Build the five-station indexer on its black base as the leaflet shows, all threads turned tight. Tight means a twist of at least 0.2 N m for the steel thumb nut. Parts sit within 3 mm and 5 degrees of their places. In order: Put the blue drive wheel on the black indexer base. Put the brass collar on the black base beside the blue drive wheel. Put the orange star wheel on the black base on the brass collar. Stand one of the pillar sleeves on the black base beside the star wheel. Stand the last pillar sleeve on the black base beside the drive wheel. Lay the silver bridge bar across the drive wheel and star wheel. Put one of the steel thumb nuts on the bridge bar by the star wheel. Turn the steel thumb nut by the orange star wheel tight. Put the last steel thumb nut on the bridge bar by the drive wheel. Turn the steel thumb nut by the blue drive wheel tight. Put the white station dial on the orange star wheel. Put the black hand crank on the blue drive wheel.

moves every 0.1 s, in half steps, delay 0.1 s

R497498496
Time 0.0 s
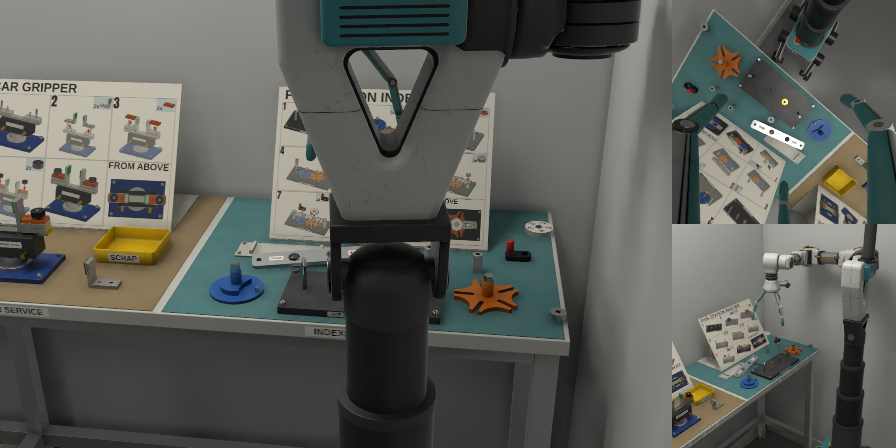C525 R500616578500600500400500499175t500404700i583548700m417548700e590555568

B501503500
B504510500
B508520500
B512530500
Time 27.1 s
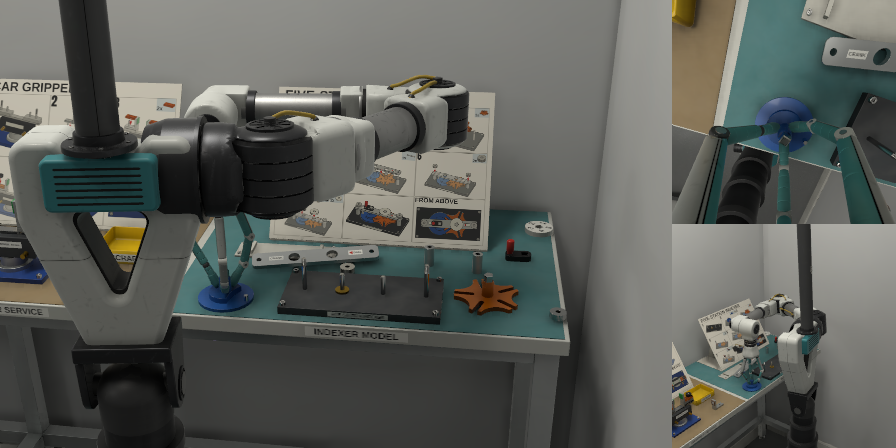C525 R449683579500600500593500464014t500487699i512507699m489507699e537610584

R523434498500542500500
R544412497500574500500
R564402496500606500500e573450434
R579404494500628500500t500510497i486491494m514494495e581452417
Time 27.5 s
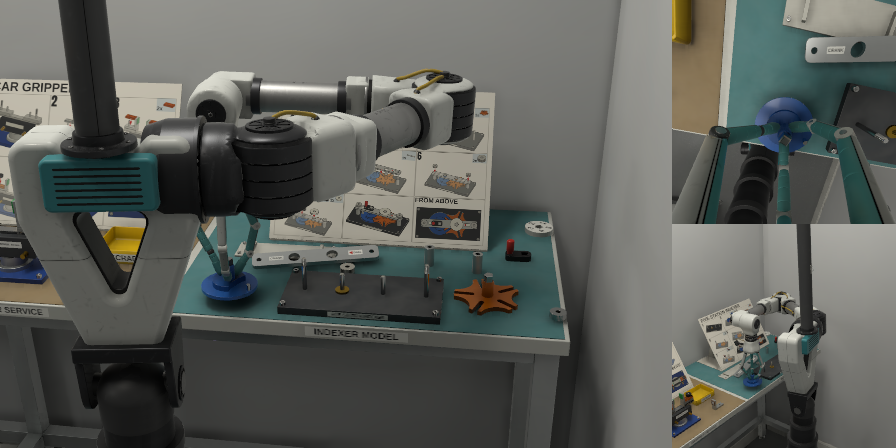C525 R453673579500600500582500443014t500487699i512507699m489507699e542605579

R586414493500640500500e583456405
R588426494498646499500e582462398
R588436494498648499500
R588444494498650499500
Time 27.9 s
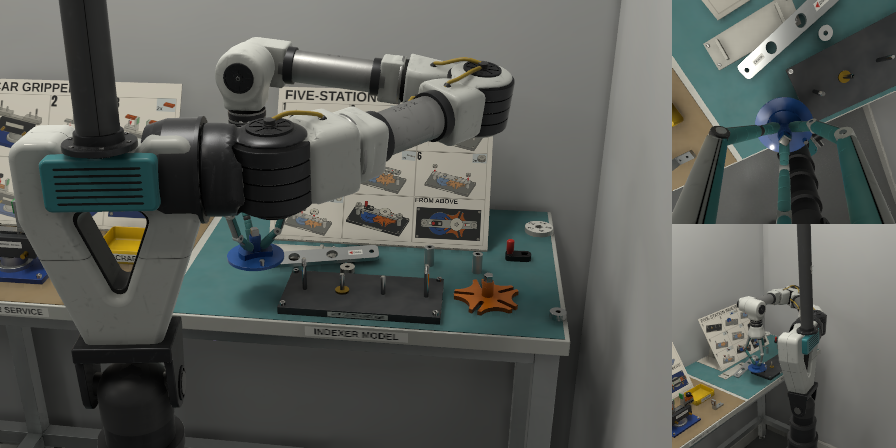C525 R465662579499600500532500405014t500487699i512507699m489507699e552599569

R588452494499650497500
R590460493499650497500
R588470494499648497500
R588482494500648500500
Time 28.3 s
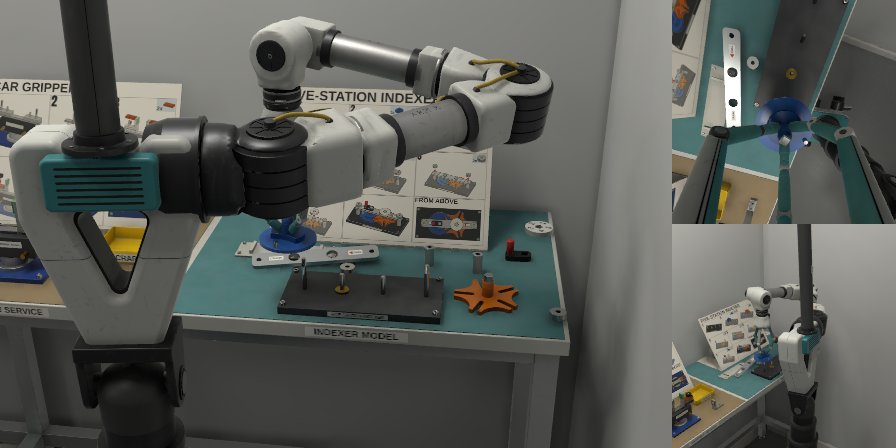C525 R481654578500600500446500416014t500487699i512507699m489507699e564597549

R588498494500648500500
R586520493500642500500
R570552494499616497500
R549580495499584497500
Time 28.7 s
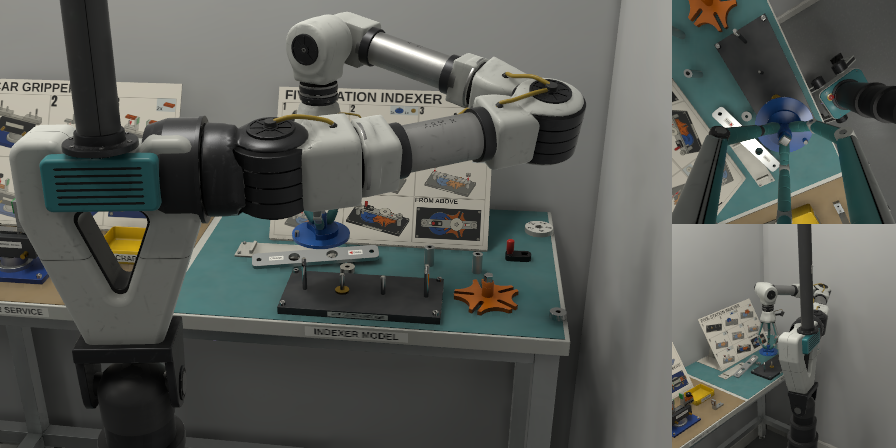C525 R493653578499600500405499469014t500487699i512507699m489507699e569598537

R527586495499550497500
R511574496
R502546496
R499522497
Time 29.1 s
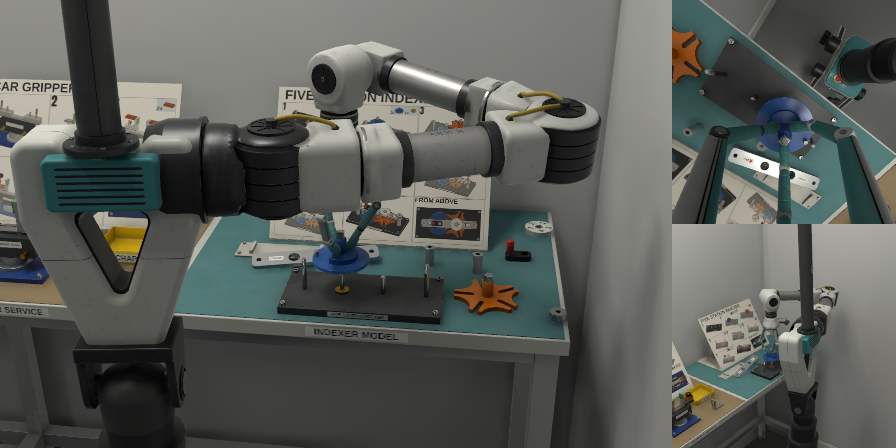C525 R499666578500600499400500506014t500487699i512507699m489507699e571602528

hold
hold
hold
hold
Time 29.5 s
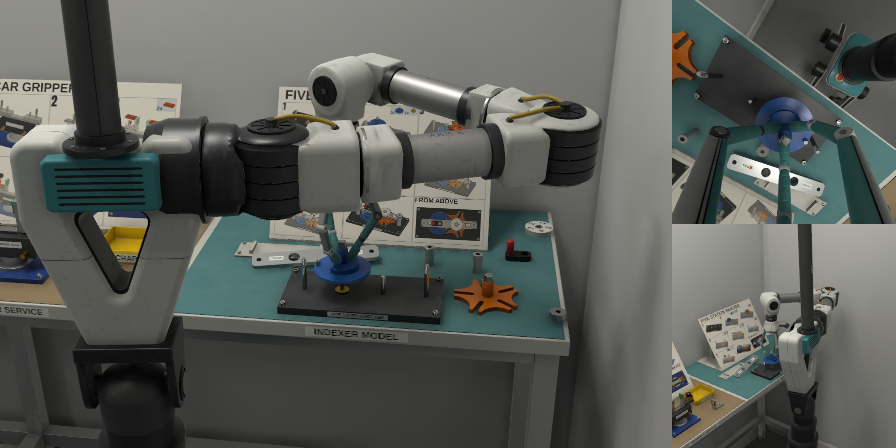C525 R500669578500600500400500507014t500487699i512507699m489507699e571602527

R496500498502502501500
R496500500
R496502500
R496502498
R496506498
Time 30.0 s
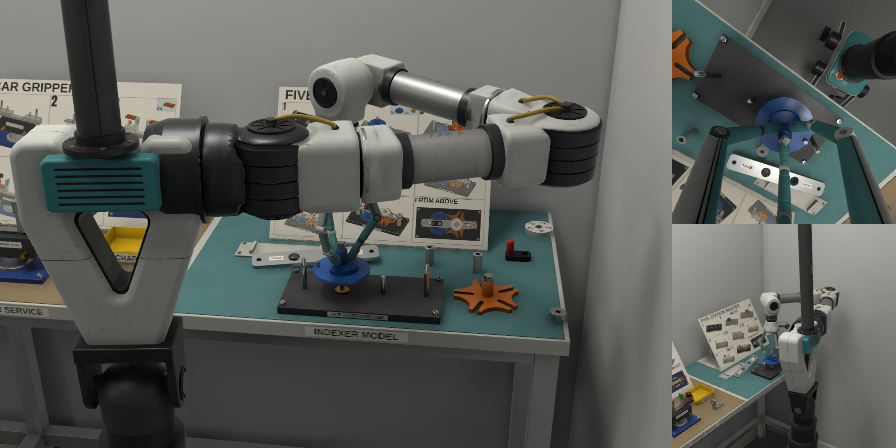C525 R499670578500600500400500508014t500487699i512507699m489507699e571602527

R496508498
R498508499
R498506499
R498504499
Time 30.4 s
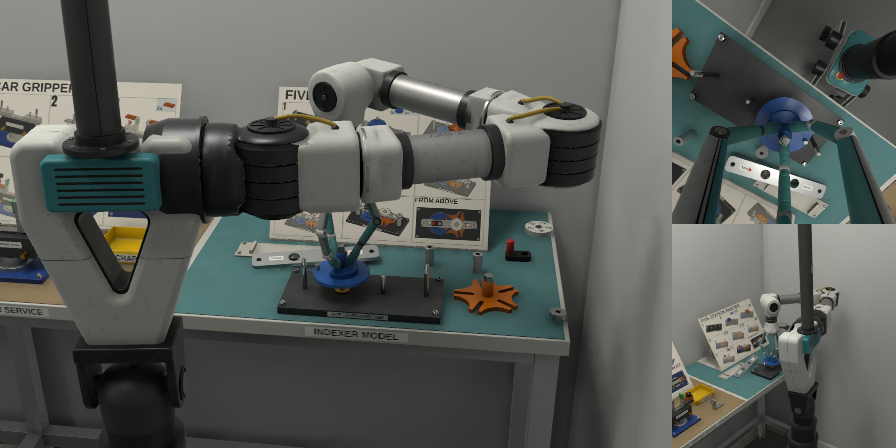C525 R499671578500600500400500508014t500487699i512507699m489507699e571602527

hold
hold
hold
hold
R497506496
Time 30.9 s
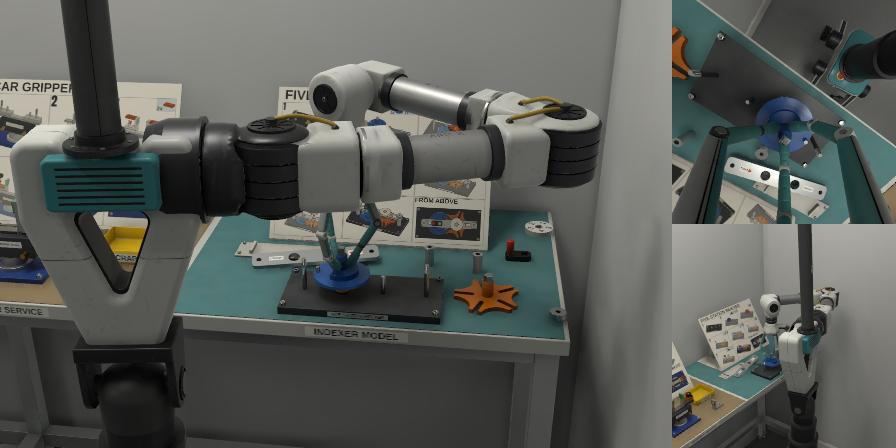C525 R499672578500600500400500508014t500487699i512507699m489507699e571603527

R497516496
R497526496t500509497i485491493m514495495
R498530499
R498526499
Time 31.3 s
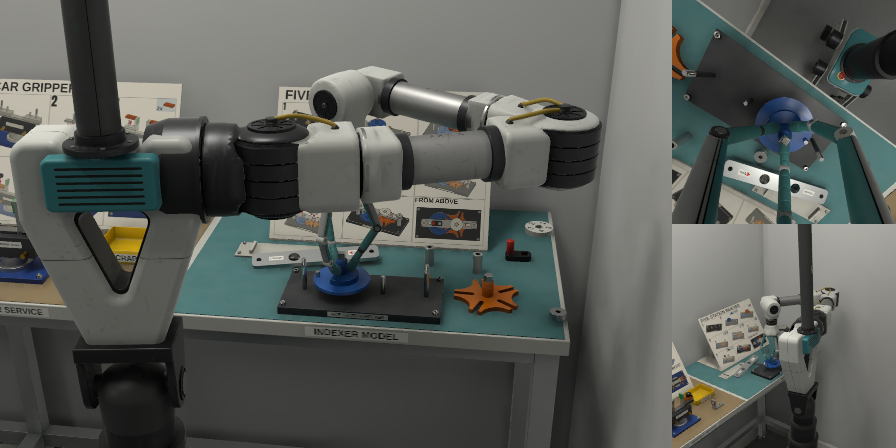C525 R499676578500600500400500508014t500487699i512507699m489507699e571603527

R496520498
hold
hold
hold
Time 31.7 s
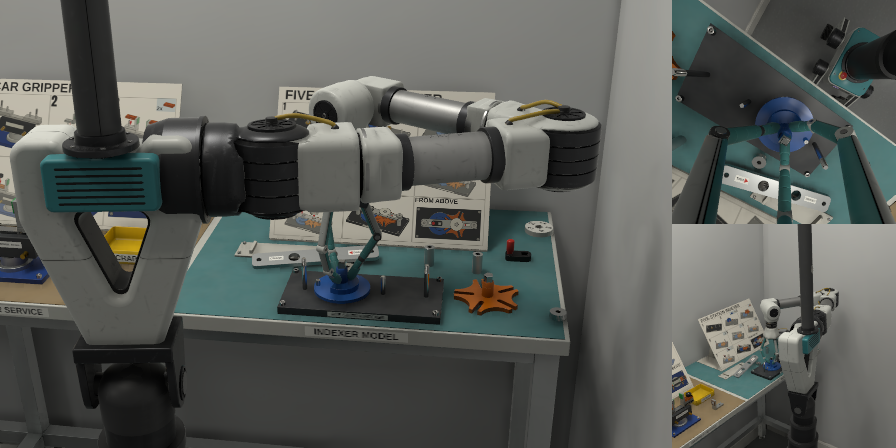C525 R499678578500600500400500508014t500487699i512507699m489508699e571604527

hold
Rt500505499i492496497m507497498
Rt500501500i500500501m500500501
Rt500499500i501500500m499501500
Rt500498500i501501500m499501500
Ri502501499m499501499
Rt500498500i502501500m498501500
Rt500494500i505503500m494503500
hold
Rt500496500
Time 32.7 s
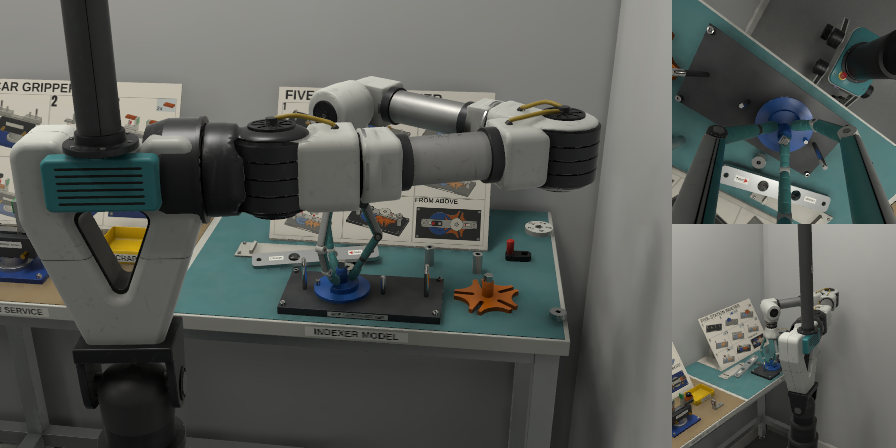C525 R499678578500600500400500508023t500482699i516509699m485510699e571604527

Rm498500500
R498486499t500494500i504503500m495502500
R498466499t500489500i509505500m490505500
R498436499t500486500i512507500m487507500
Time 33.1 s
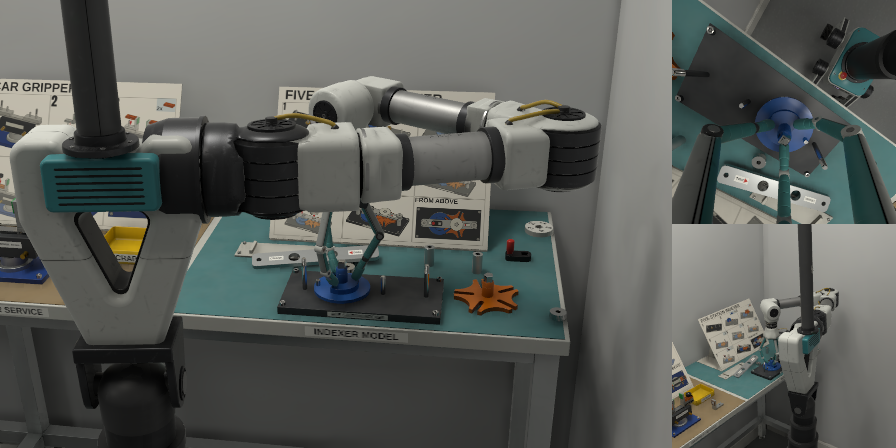C525 R499678578500600500400500508033t500477699i520511699m480512699e571604527

R499404497
R493400505499486497500t500495500
R484422523498458495500m499501500e489480548
R473460545499422488500e481482580
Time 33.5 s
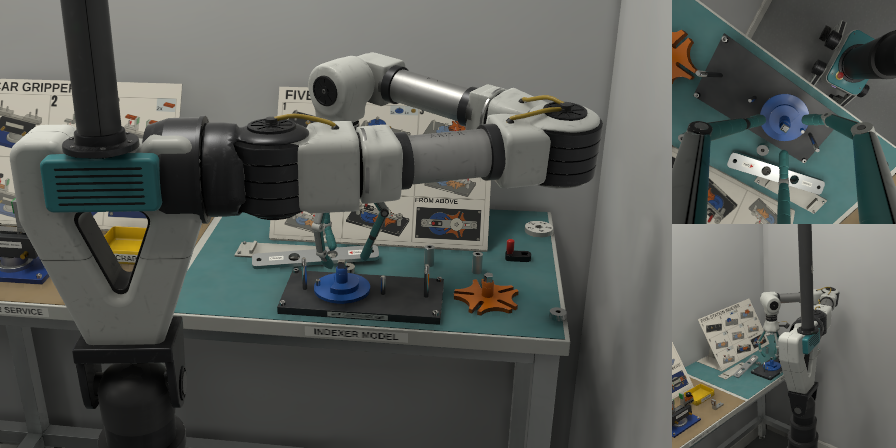C525 R499665578500600500400500505061t500463699i532518699m468518699e571601530

R464498563501388485500e469486599
R459526574504366482500e468496596
R455542578507354481500e468504587
R454554580511350483500e473510567
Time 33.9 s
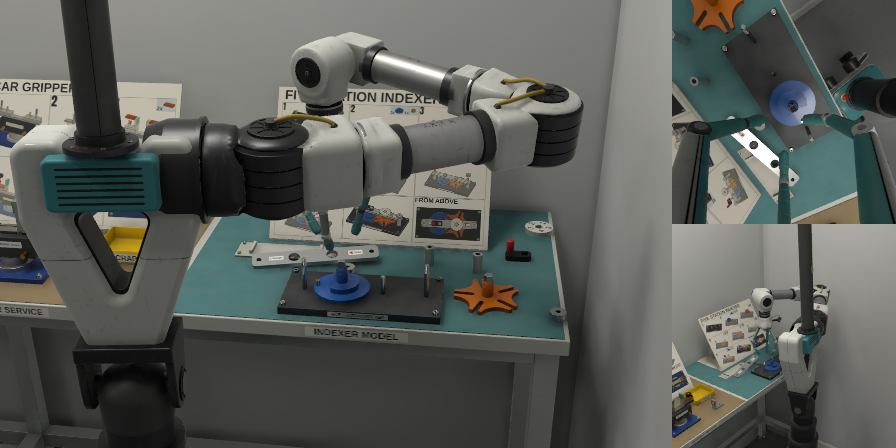C525 R495664587506600502409506458062t500463699i532518699m468519699e567600542

R456560581514348485500e480514546
R461562574517358488500
R468560565517378493500
R476548544513410495500
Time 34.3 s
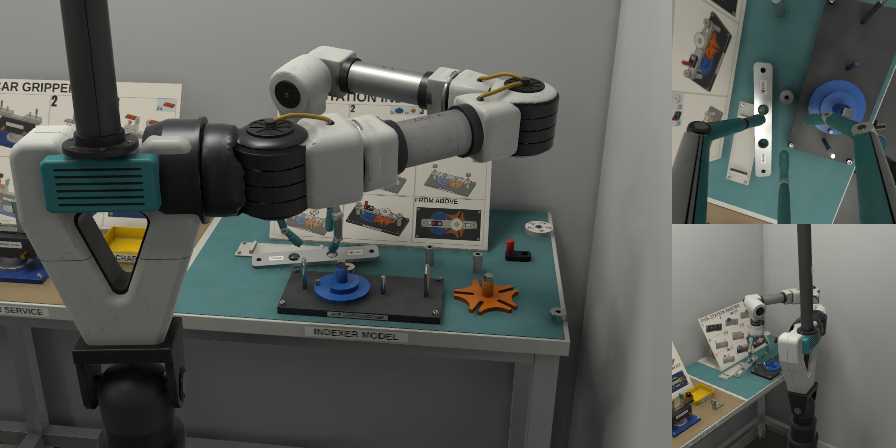C525 R488674602507599515475517405062t500463699i532518699m468519699e563602553

R485530526510446498500
hold
hold
hold
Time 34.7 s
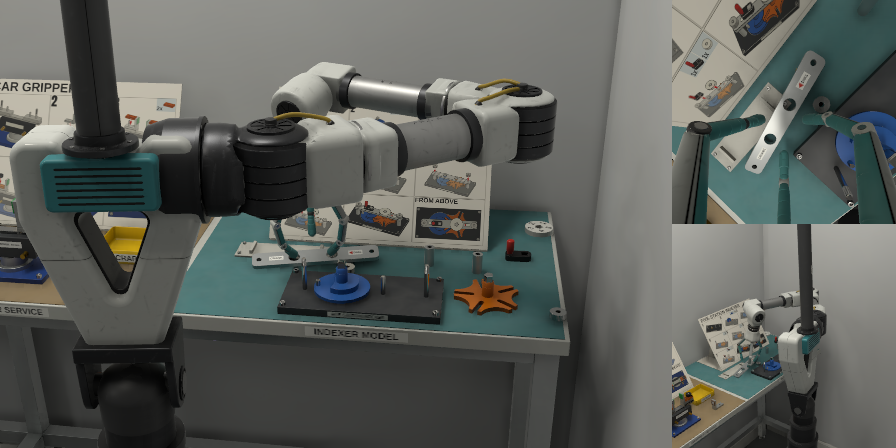C525 R486679607503598522505521402062t500463699i532518699m468519699e563604552

hold
hold
R500508500
R500520504503498499500
R501532507
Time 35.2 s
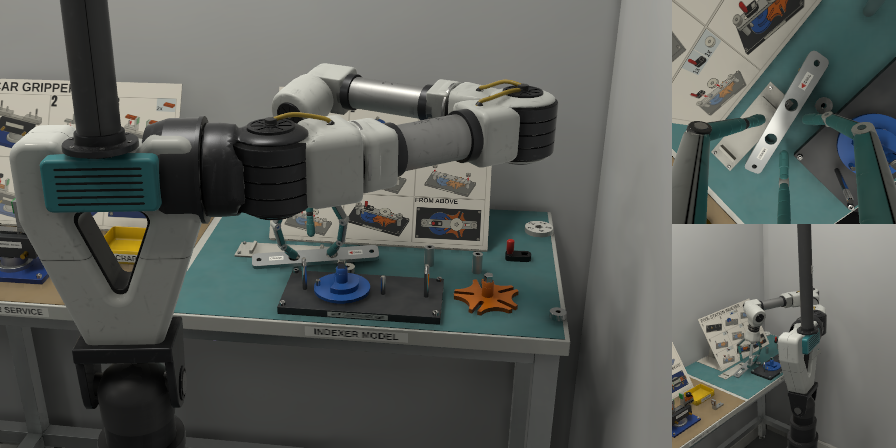C525 R486679607502598522505522403062t500463699i532518699m468519699e563604552

R500536509t500503500i498499500m502499500
R497530505t500508500i493496500m507496500
R498524504t500502500i499500500m501499500
Rt500505499i493496499m507496499
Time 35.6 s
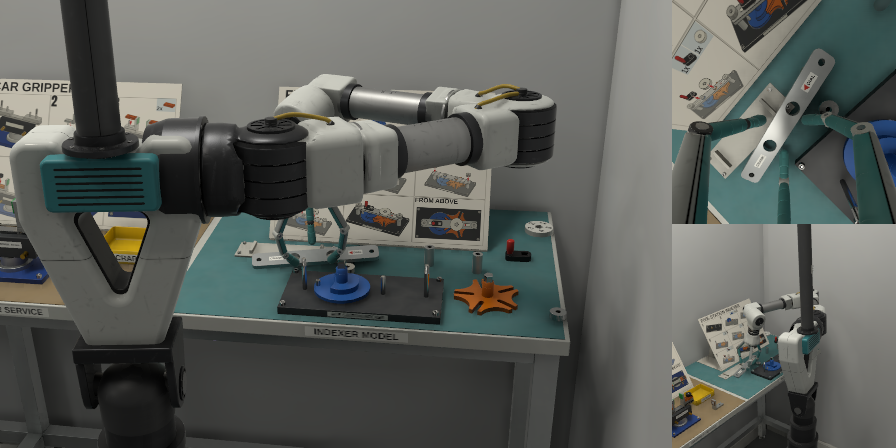C525 R486685608502597523506523403052t500468699i528516699m472516699e563606552

Rt500508498i489493497m511493497
Rt500509498
Rt500508499
Rt500509499i496494500m504495500
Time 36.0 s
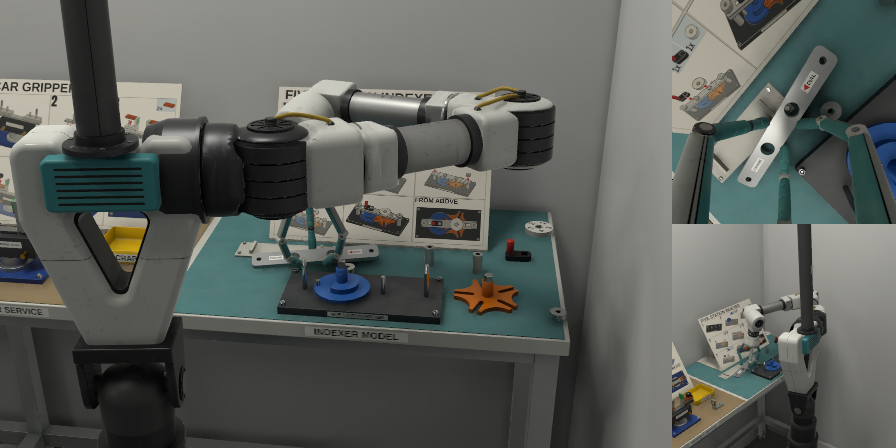C525 R486686609502597523506523403040t500471698i521514698m479514698e563606552

hold
Ri497493499m503494499
hold
hold
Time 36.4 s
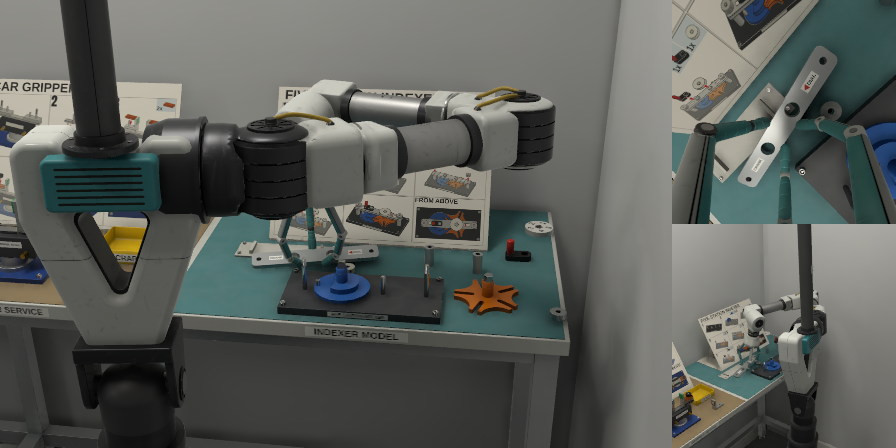C525 R486686609502597523506523403039t500471699i520514699m480514698e563606552

Ri497492499m502493499
hold
hold
R498500499
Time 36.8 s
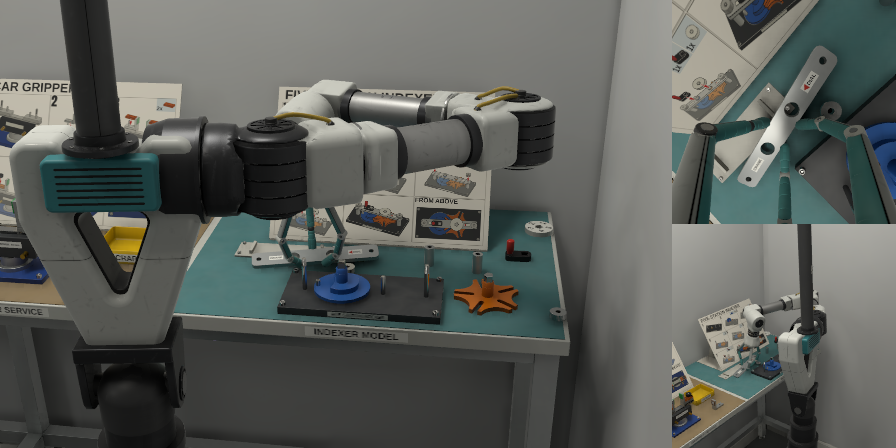C525 R486686609502597523506523403039t500471699i520514699m479513698e563606552

R497502501i498492498m502493499
R498504499
hold
Ri499492499m501493499
hold
R497500501
R497496501
R497492501
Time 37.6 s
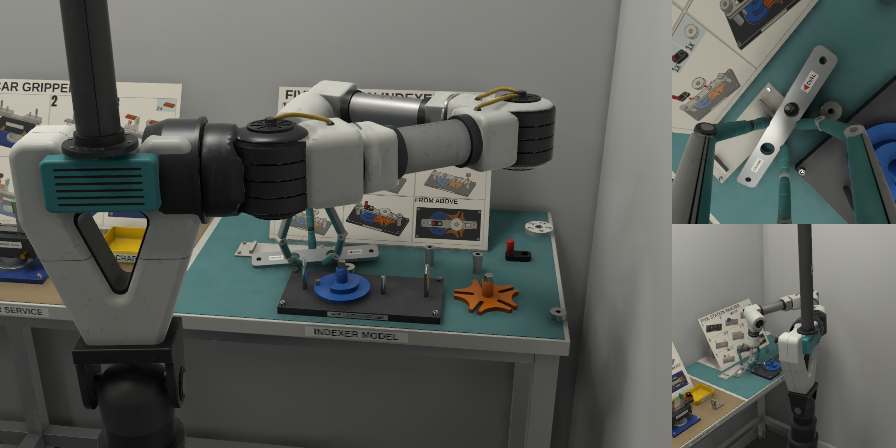C525 R486686609502597523506523403040t500471699i521514698m479513698e563606552

R498488499
R496484498
R497480496
R497478496
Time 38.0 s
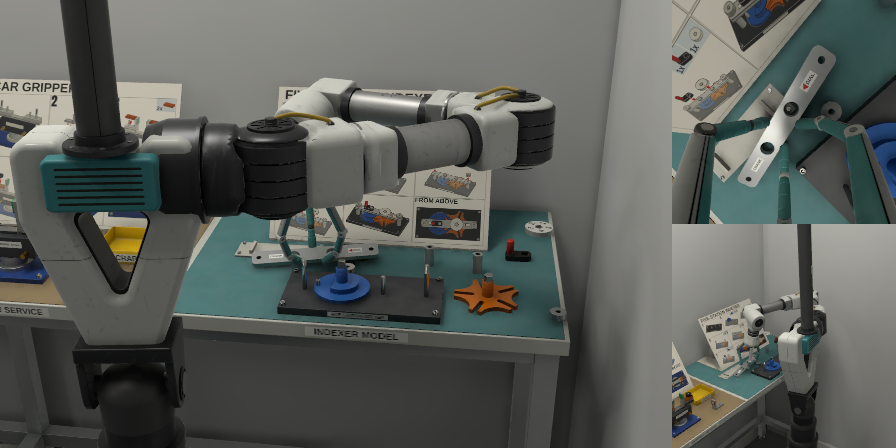C525 R486685609502597523506523403040t500470699i521513699m479513698e563606552

R497478496
R498482499
hold
hold
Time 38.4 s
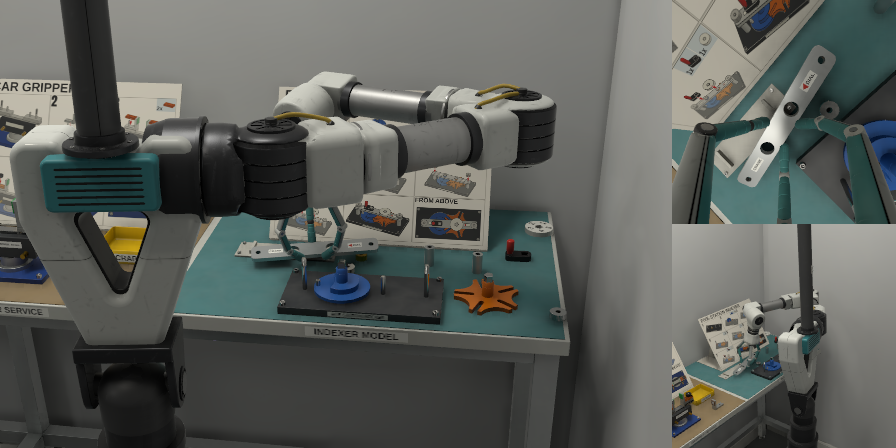C525 R486683609502597523506523403040t500470699i521513699m479513698e563605552

hold
hold
R493496501497502501500
R486496506495506502500
R472496515488510501500e480496539
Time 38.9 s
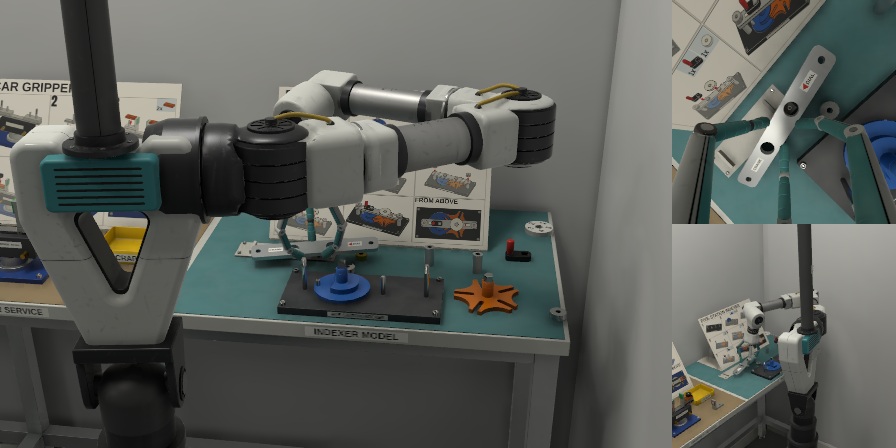C525 R486682609502597522506522403040t500470699i521513699m479513698e563605552

R461496525483514503500e466496559
R451496536479518503500
R445496540474520503500
R442496540473522505500
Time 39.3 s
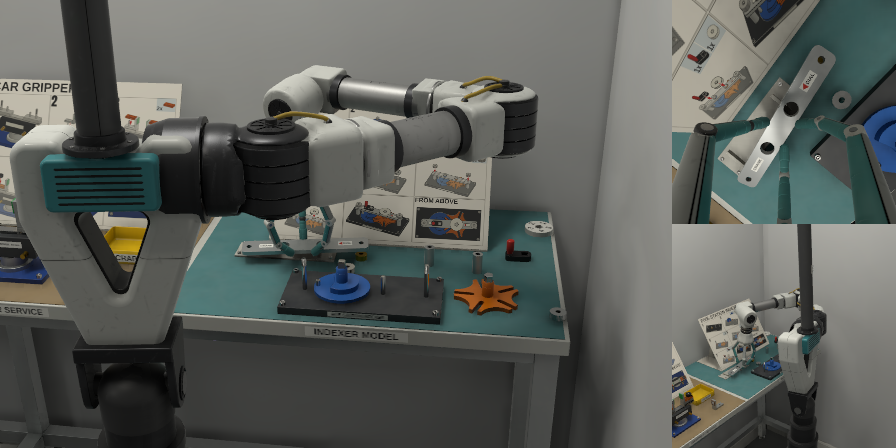C525 R479682613502599511497512401040t500470699i521513699m479513698e556605564

R446498538475520505500
R454502531479518505500
R466504523485514504500t500509498i494496498m506496498
R478506514
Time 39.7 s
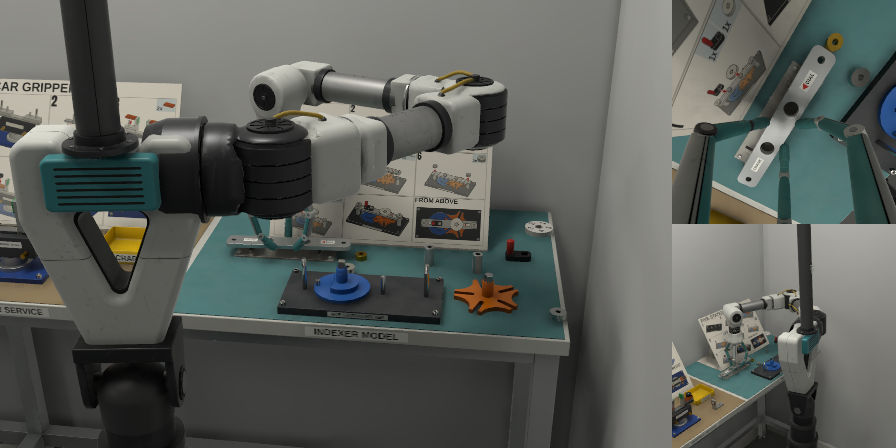C525 R472683618500600499487499401040t500470699i521513698m479513698e548606574

R485508508495506502500
R492508503
R496506500
hold
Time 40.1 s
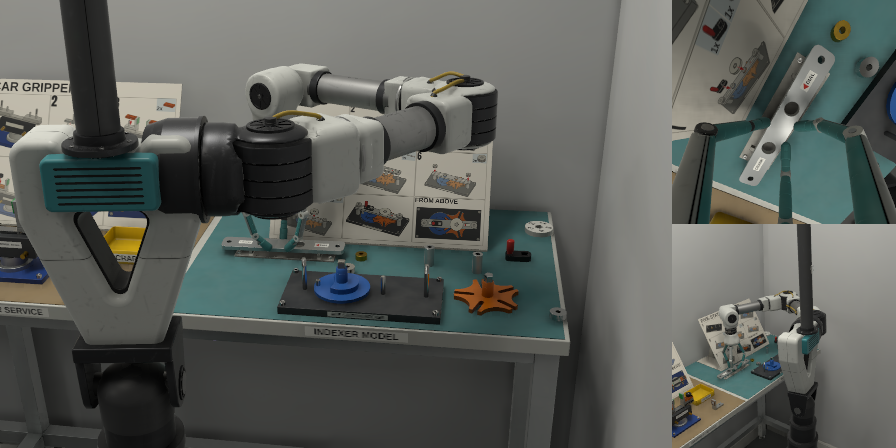C525 R470684619499600496484496401035t500472699i517513697m483513697e546607576

hold
R498504499
Rt500504499i501498500m498498500
Rt500498500i508502502m491501502
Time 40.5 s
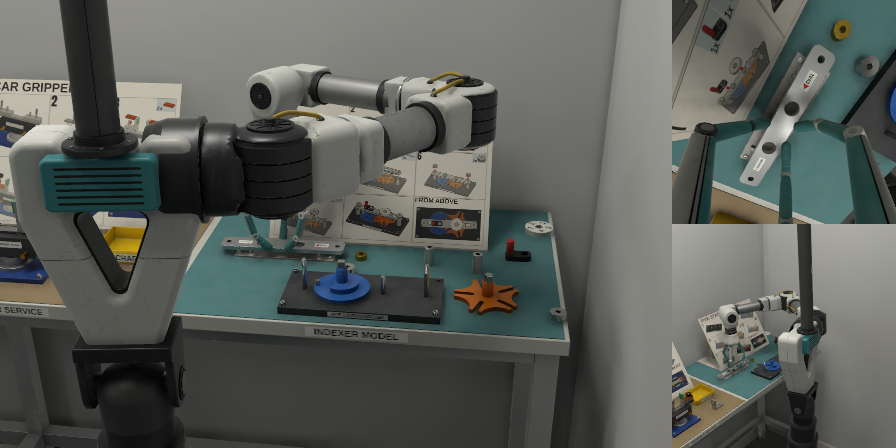C525 R470684619499600496484496401035t500471699i517513697m483513697e546607576

Rt500494500i513504502m487504502
Rt500493500i513505502m486504502
Ri508503501m491503501
Rt500498500i503501500m497501500
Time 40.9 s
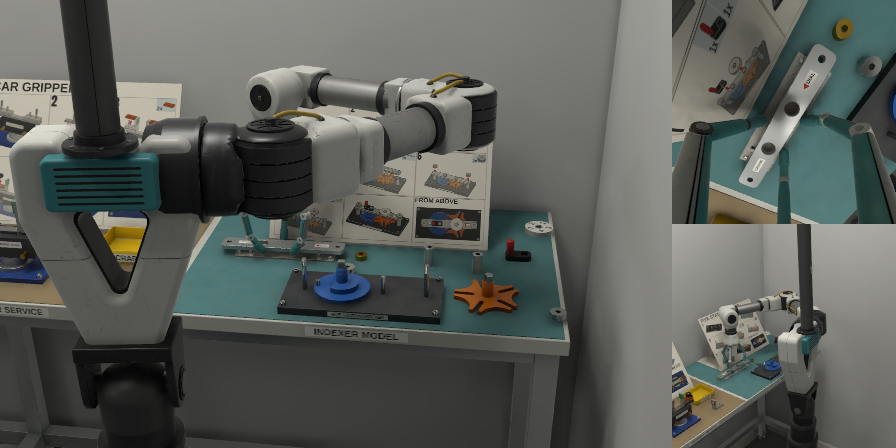C525 R470685619499600496484496401057t500465699i530517699m470517699e546608576

Ri500500501m501500500
R499492497t500501500i499500500
R497476496m501500500
R502456496500498500500t500502500i497499499m502499500
R516444495500496500500t500507500i495497500m506496500
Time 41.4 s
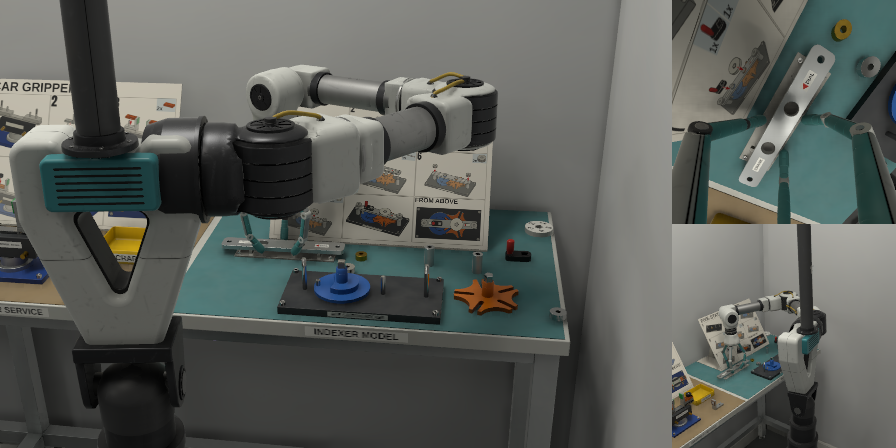C525 R470684619499600496484496401058t500465699i531518700m469518699e546607576

R542446492501492498500t500510500m508495500
R586462484503486499500t500504500i496498500m504498500
R627478478504480500500t500503500i496497500m504498500
R656498473504476500500t500503500i495497499m504498499e588494372
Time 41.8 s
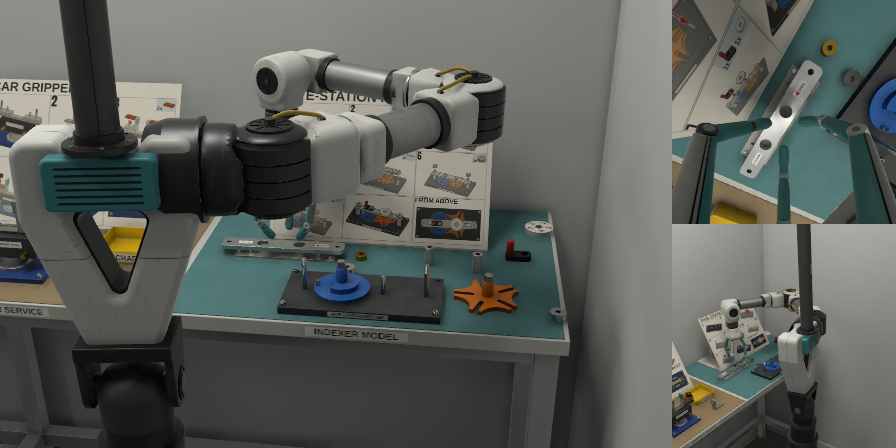C525 R475677618500600497488497401043t500473699i526515700m476513699e550604572

R664512472504474500500t500501500i499499500m501499500e584496363
R642520474503478499500t500501500i497498500m503499500
R608524480503482499500i500500501m499501501
R566518488
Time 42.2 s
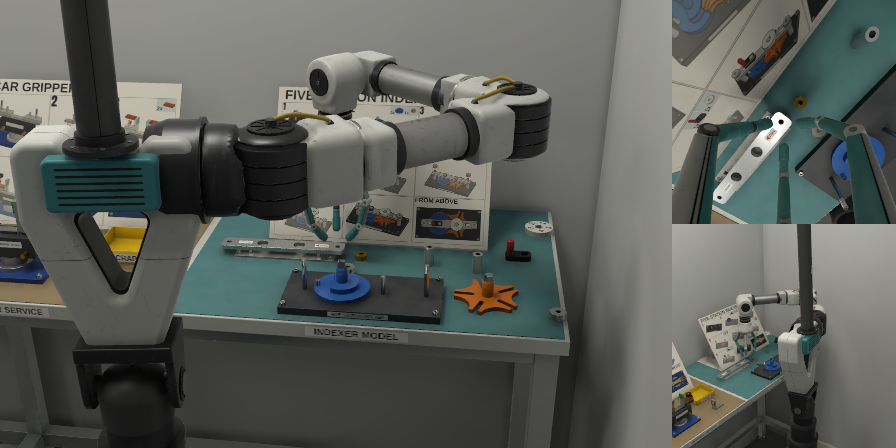C525 R502678615499600499502499400037t500475699i521512699m479512699e564604549

R532510494i501501500
hold
hold
R499498497
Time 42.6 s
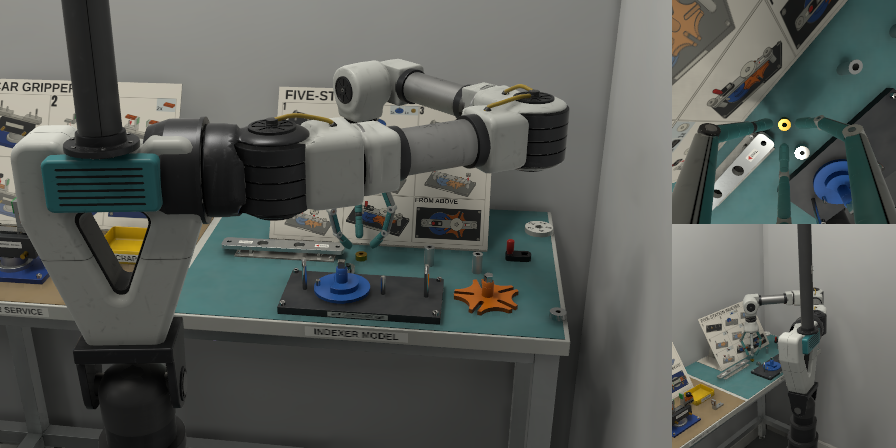C525 R508680614499600500505500400038t500475699i522513700m478513700e566604546

Rt500499500
R499500497
R497508496
R497518496
R497528496
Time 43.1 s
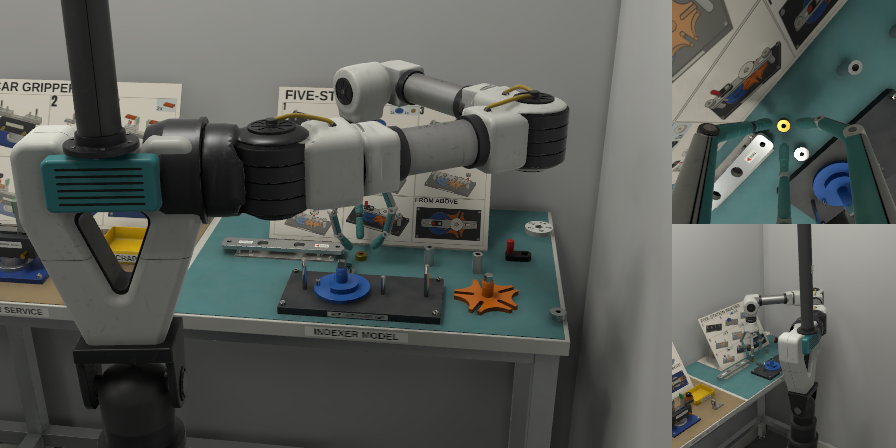C525 R508681614500600500505500400038t500474699i522513700m478513700e566604546

R496534498t500502500i498499500m502498500
R496530498t500504500i496497500m504497500
R498524499m504497500
Rt500504500i496498500m505498500
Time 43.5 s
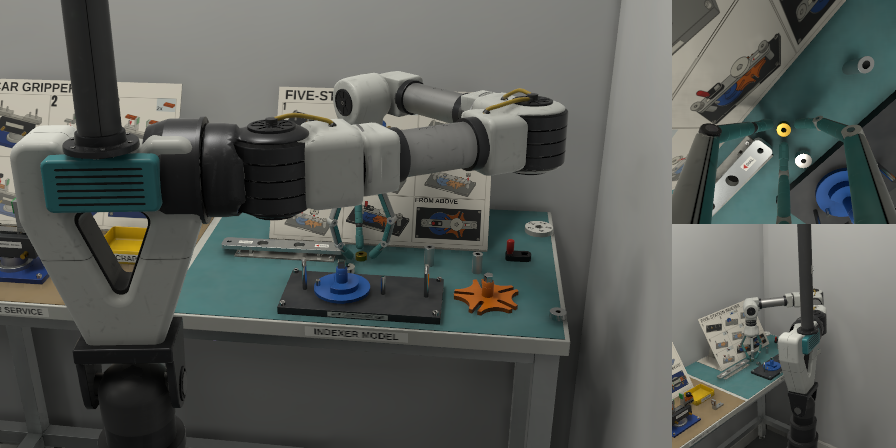C525 R508686614500600500505500400031t500478699i519511699m481510700e565606546

Rt500504500i496498500m505498500
Rt500504500i496498500m505498500
Rt500504500i496498500m504497500
Rt500504500i496498500m504497500
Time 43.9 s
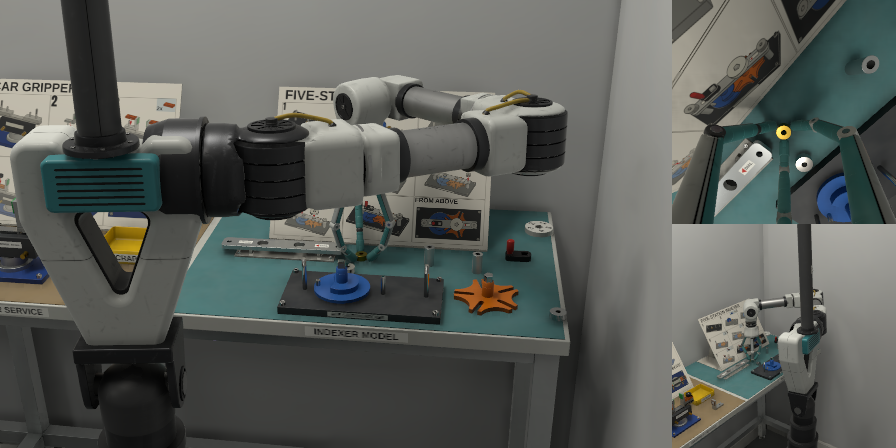C525 R508687614500600500505500400020t500483699i514508699m487508700e565606546

Rt500504501i496498500m505497500
Rt500501500i498499499m503498499
Rt500505498i493496497m508495497
R498496495t500509496i487493495m513492494
R500482482500496500500t500511496i486492495m514492494
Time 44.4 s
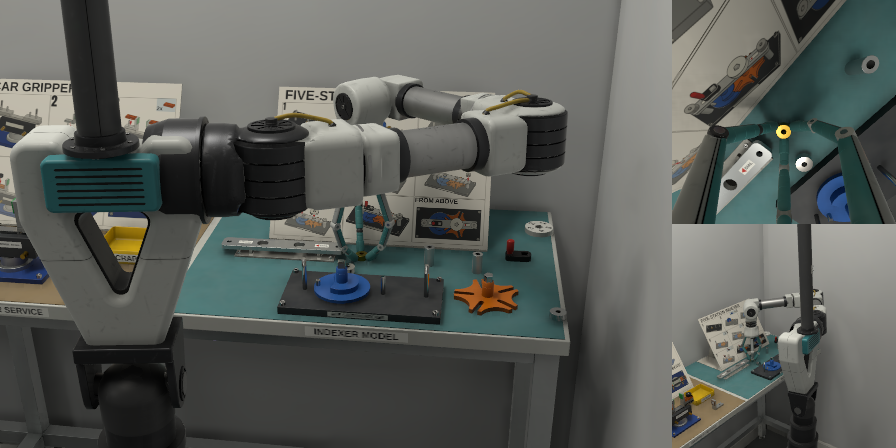C525 R508687614500600500505500400018t500484700i513508699m488507700e565606546

R505464462500492500500
R512444426500482500500
R520432392501474498500t500509497
R525428363501466498500m513491495
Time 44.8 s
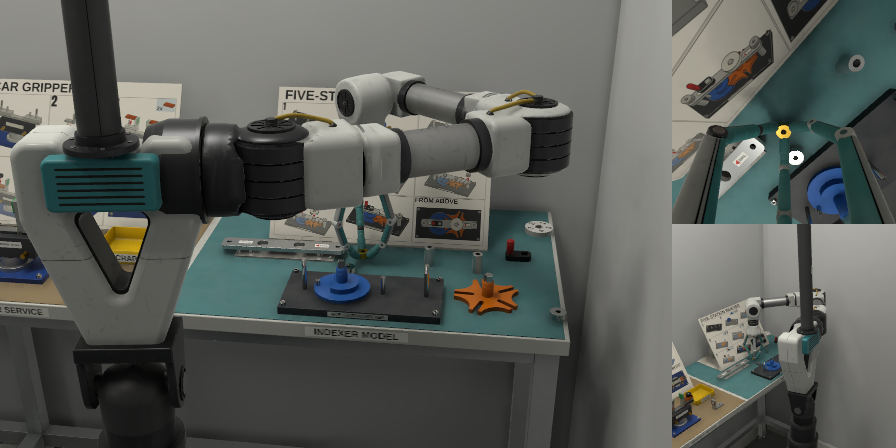C525 R510682607500600500510500401016t500485699i512508699m489507699e568604538

R527430346500462500500
R526442348498462499500
R524458362498466499500
R517484399498474499500
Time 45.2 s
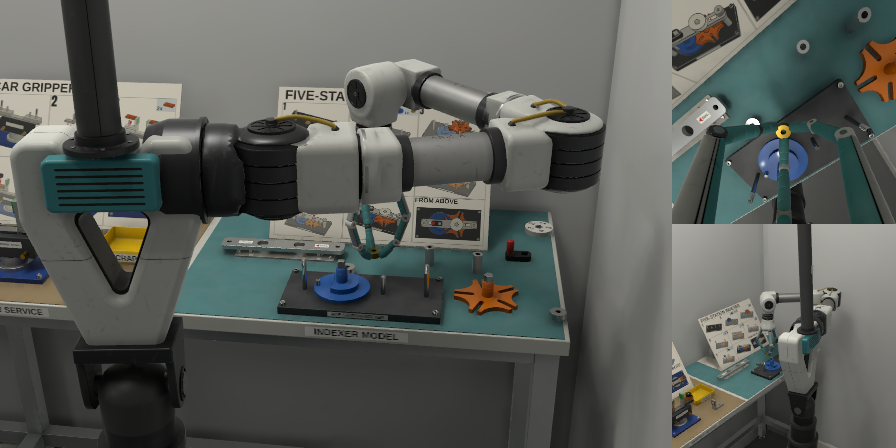C525 R514673588500600501527501404016t500484699i512507699m489507699e572603521

R510508438497484501500
R503516470i488491495
hold
hold
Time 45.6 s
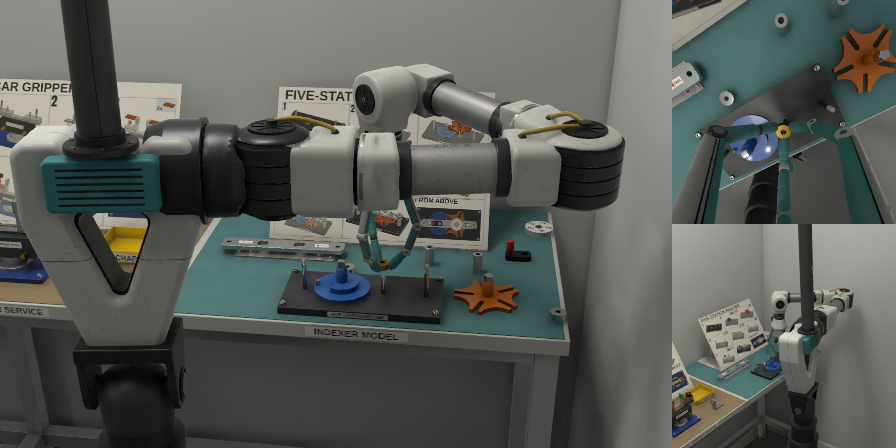C525 R516673575500600500538500407016t500484699i512507699m489507699e573602507

hold
hold
hold
R497502496
R497506496
